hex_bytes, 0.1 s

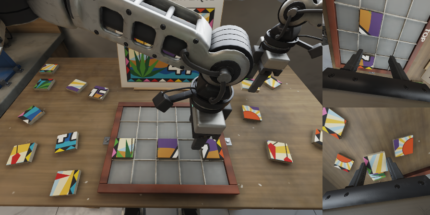R 292 324 350, 0 100 0, -21 0 -98, 51. L 84 322 171, 0 100 1, 6 -1 100, 66. Base. Head -1 53. Camera 387, 0 80 61, 100 0 0

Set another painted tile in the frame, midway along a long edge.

7668607F08038027ED9468FF8857F480080883465B800800800800800
